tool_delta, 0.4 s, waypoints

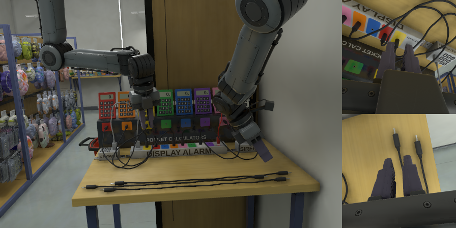R 271 316 806, 55 84 4, 2 3 -100, 16. L -92 246 959, 1 97 24, -95 8 -29, 16. Base. Camera 1185, -1 22 98, 100 4 0

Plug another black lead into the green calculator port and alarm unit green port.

R502502523500508493500 L545522488491508468500 B500500500
